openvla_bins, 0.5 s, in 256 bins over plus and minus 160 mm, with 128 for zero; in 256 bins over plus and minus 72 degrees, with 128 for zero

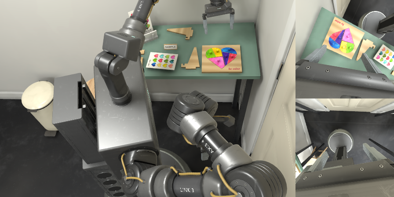R 173 139 967, 15 55 82, 14 81 -57, 110. L 334 -327 1373, 18 80 57, -98 18 5, 110. Base. Camera 1152, -15 -55 -82

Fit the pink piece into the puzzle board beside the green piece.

done
